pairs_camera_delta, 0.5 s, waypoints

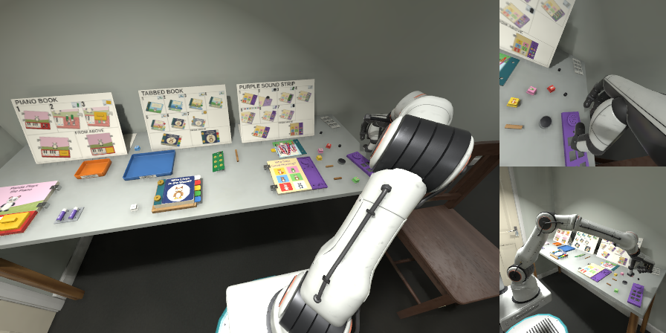R 519 -101 860, 1 69 73, 20 -71 67, 25, tips 23 34 155, 24 99 156, 9 62 105, -14 57 94, -30 55 85. Base. Camera 640, 0 -71 -70

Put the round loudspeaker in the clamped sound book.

position x=-1 y=+0 z=-1 rotation rx=+0.1 ry=+0.2 rz=-0.1 grip=+1 thumb thumb_x=+1 thumb_y=-1 thumb_z=+0 index index_x=+0 index_y=+0 index_z=+0 middle middle_x=+0 middle_y=+0 middle_z=+0 ring ring_x=+0 ring_y=+0 ring_z=+0 little little_x=+0 little_y=+0 little_z=+0 | base forward=-8 left=+58 turn_left=+0.0
